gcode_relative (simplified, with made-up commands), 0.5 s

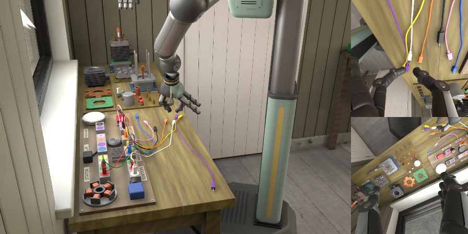R 546 40 454, 0 0 -100, 0 100 0, 126, tips 0 -75 145, 23 74 147, 0 74 147, -23 74 147. L 313 251 72, 5 -34 -94, 99 13 0, 14, tips 0 16 145, 23 -102 129, 0 -15 147, -23 -101 131. Base. Camera -32 1587 686, 22 -88 -43, -97 -24 -1

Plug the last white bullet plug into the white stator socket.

T1 G91 G1 X-0.4 Y0.3 Z0.2
T2 G91 G1 X1.8 Y22.5 Z-21.1 A-12.4 B-2.0 C-0.4 S19.6
T2 M100 (thumb) 0.0 2.0 -0.5
T2 M100 (middle) 0.0 -2.2 -0.2
